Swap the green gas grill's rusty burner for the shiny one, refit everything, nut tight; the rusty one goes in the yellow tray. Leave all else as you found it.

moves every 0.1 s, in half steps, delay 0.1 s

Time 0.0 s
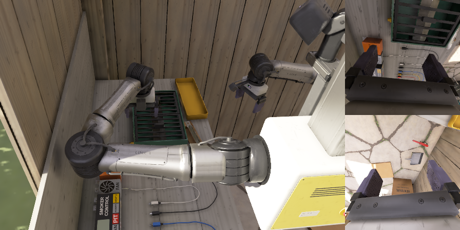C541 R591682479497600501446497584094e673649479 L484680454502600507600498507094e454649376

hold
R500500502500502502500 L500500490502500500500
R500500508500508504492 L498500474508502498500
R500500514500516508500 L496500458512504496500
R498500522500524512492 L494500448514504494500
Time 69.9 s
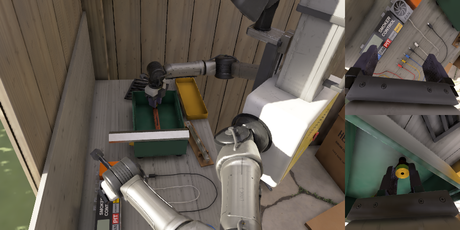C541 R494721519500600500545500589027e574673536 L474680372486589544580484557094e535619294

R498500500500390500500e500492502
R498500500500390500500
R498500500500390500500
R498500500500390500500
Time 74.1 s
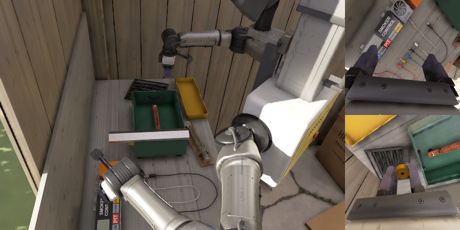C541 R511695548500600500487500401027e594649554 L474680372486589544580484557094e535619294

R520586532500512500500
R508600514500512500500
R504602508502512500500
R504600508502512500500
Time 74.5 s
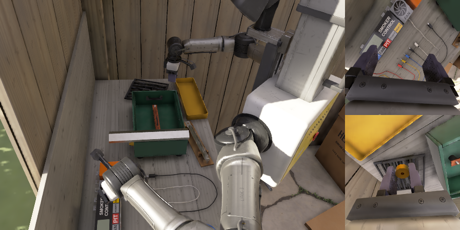C541 R515713554500600500477500403027e596659554 L474680372486589544580484557094e535619294

R504594506500510500500
R502570506500508500500
R502544504
R500520502500502502500
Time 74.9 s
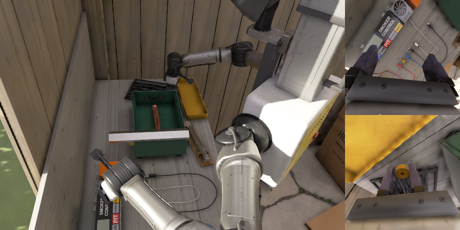C541 R516731556500600500470500404027e595667552 L474680372486589544580484557094e535619294

hold
hold
R500506500
R500516500500498498500
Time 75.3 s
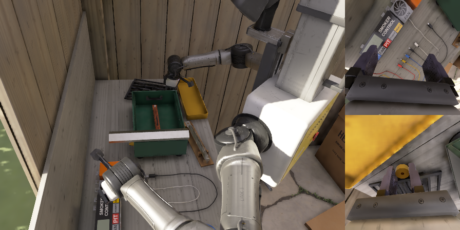C541 R516733556499600500470500405027e595668552 L474680372486589544580484557094e535619294

R502520498
R500516498500500500513
R500510502
hold
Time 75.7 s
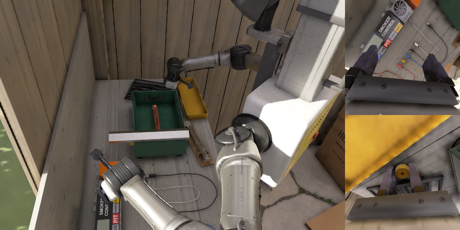C541 R516737556500600500471500404027e595669551 L474680372486589544580484557094e535619294

hold
hold
hold
hold
hold
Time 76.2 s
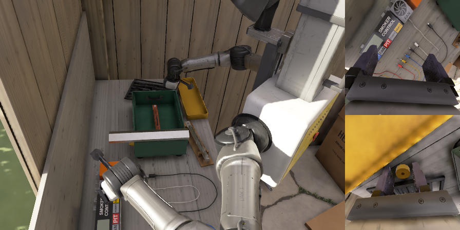C541 R516737556500600500470500404040e595669551 L474680372486589544580484557094e535619294

R500482500
R500460500500502500500
R500430500498514502500
R498410498494526506500
R496402494492534508500
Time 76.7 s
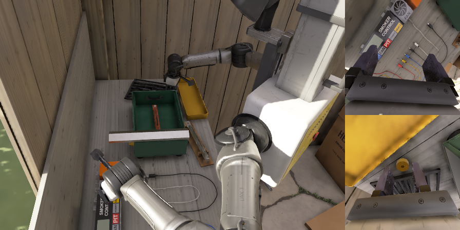C541 R516726556499600499464499407040e597663554 L474680372486589544580484557094e535619294

R496406488492536508500
R494422472492536510500
R490442452492536510500
R485464428492536508500
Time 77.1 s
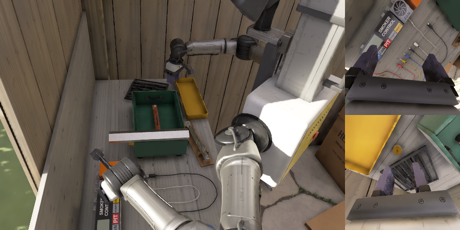C541 R515707551490599495441490420040e601657556 L474680372486589544580484557094e535619294

R481482412492536508500
R479494402492536510500
R479498396492536510500
R477500394492536508500
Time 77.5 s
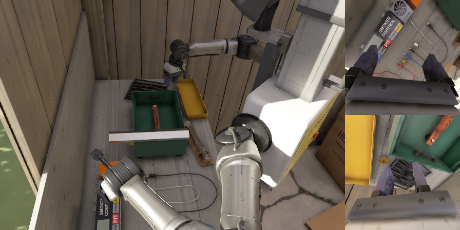C541 R511703532482598493422481440040e598658555 L474680372486589544580484557094e535619294

R477500396492536508500
R479506396492536510500
R479514398492536510500
R481524404492536510500
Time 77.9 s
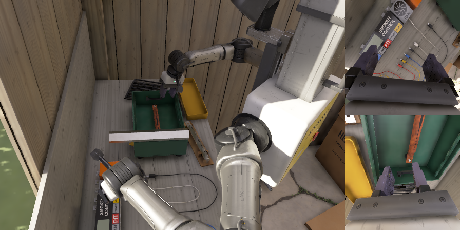C541 R506704509473596494411473464040e589662550 L474680372486589544580484557094e535619294

R481530412492534508500
R486530434494526506500
R492522460496516504500
R498510482498508502500
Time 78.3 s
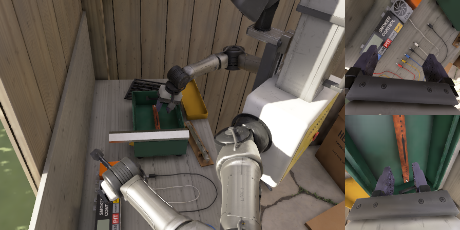C541 R503710492467594496407467486040e583669544 L474680372486589544580484557094e535619294

hold
hold
hold
R494514500
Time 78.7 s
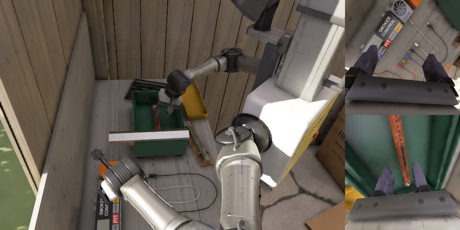C541 R503711491466594496407466488040e582669544 L474680372486589544580484557094e535619294

R490528500
R486538498
R482544500
R484542498
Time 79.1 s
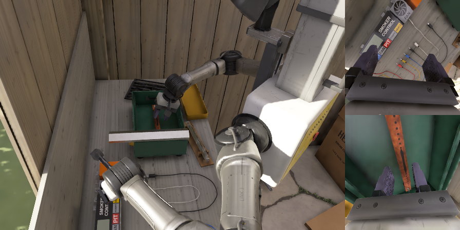C541 R500719491467594496407466488040e581673542 L474680372486589544580484557094e535619294

R488534498
R490528500
R492524500
hold
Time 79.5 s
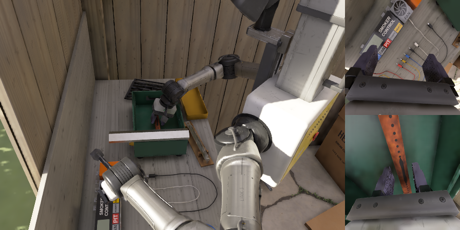C541 R497725491467594496407466488040e580676539 L474680372486589544580484557094e535619294

R498502500
R498500500500500502460
hold
hold
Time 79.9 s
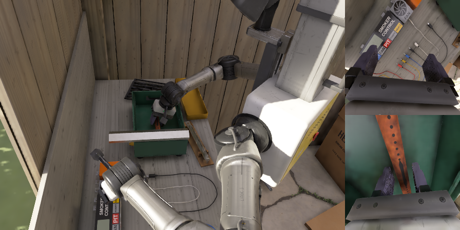C541 R497726491466594496407466488040e580677539 L474680372486589544580484557094e535619294

hold
hold
hold
hold
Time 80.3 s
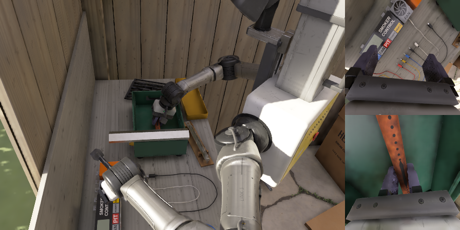C541 R497726490466594496407466488021e580677539 L474680372486589544580484557094e535619294

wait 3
R500486500
R500472502
R498464508
R498464514
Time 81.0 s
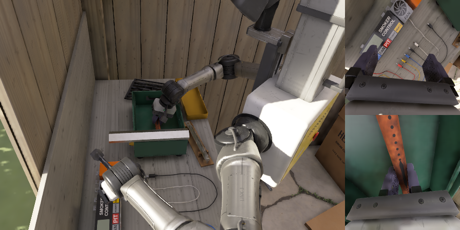C541 R497722491466594496407465488021e580674540 L474680372486589544580484557094e535619294

R498462524
R498458530
R498444524
R504430520
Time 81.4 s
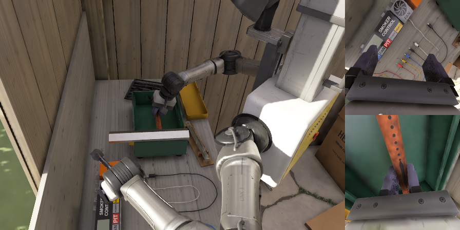C541 R497713496466594496407466488021e581668543 L474680372486589544580484557094e535619294

R524438536498498498500
R546460560
R561482578498498500500
R567494584496498500500
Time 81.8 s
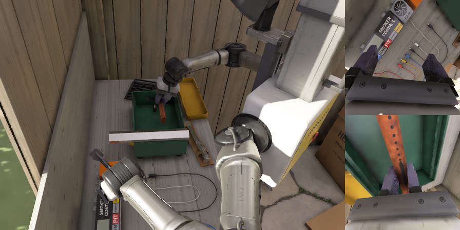C541 R503702506466594495407466487021e592663551 L474680372486589544580484557094e535619294

R567500584
R567500584
R567500584498498500500
R567500584496498498500
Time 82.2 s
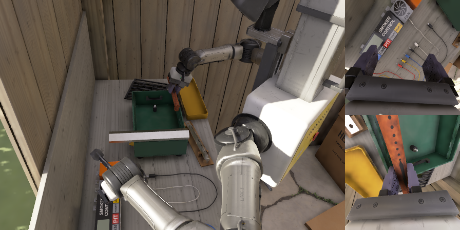C541 R518701524466594492407466487021e612662559 L474680372486589544580484557094e535619294

R567504584
R565512582498498500500
R559534574498498500500
R550556564496498500500
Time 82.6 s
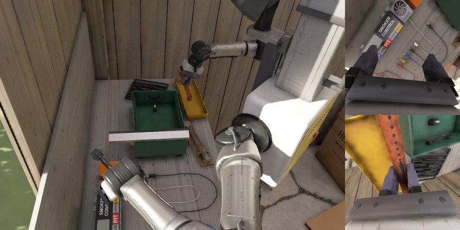C541 R532703542467594490407466486021e630662561 L474680372486589544580484557094e535619294

R536578548
R524588534498500498500
R514572520498500498500
R508546512
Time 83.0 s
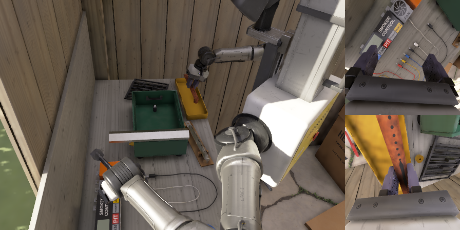C541 R539720552468594487407466486021e636669560 L474680372486589544580484557094e535619294

R504520506
hold
hold
hold
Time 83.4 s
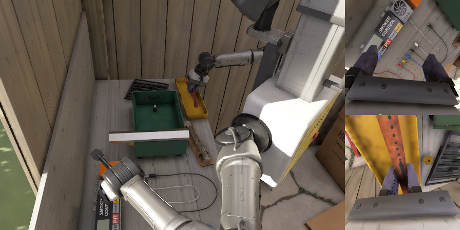C541 R540725553468594487407466486021e636670559 L474680372486589544580484557094e535619294

R500514500
R500532500
R500542500
R500540500
R500532500
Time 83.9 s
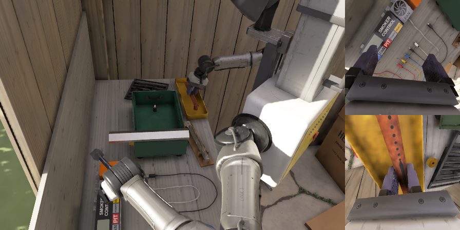C541 R540731553468594487407466486021e635673558 L474680372486589544580484557094e535619294

R500524500500498500510
R500514500
hold
hold
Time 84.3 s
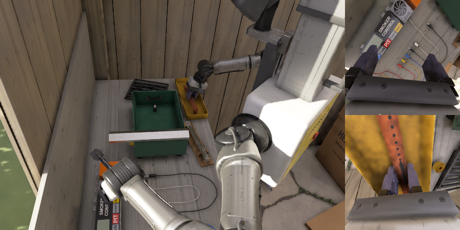C541 R540736553468594487407466485030e635675558 L474680372486589544580484557094e535619294

hold
hold
R504486500
R510468498
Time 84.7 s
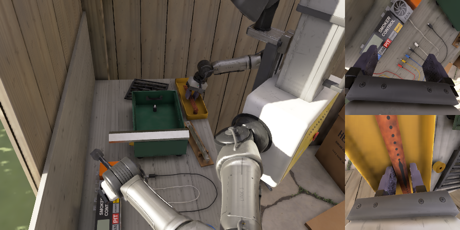C541 R540736553468594487407466485031e635674558 L474680372486589544580484557094e535619294

R514444484500500502500
R514430462502498502503
R510442436502496502500
R505464414502494502500
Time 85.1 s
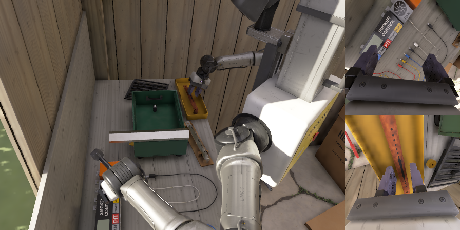C541 R543723547467593488408465484031e639669559 L474680372486589544580484557094e535619294

R505484402502494502500e492496502
R505494398502494502504e484506500
R505500400502494502500e478518496
R503500398500494502500e470522494
